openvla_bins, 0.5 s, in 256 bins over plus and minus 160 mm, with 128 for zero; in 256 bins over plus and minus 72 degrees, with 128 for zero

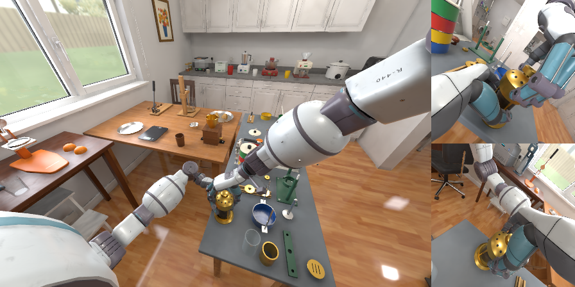R 37 240 638, 0 80 60, -99 -7 9, 72, tips 23 9 153, 31 102 155, 6 102 155. L 41 300 687, 29 85 -45, -95 19 -25, 49, tips 21 -21 153, 30 -89 154, 6 -91 154. Base. Camera 702, 0 -81 -59

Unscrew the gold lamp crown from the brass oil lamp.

126 128 127 128 49 70 124 128 126 128 128 129 128 128 129 128 128 128 128 128 128 128 74 128 128 128 128 128 128 128 128 128 128 128 128
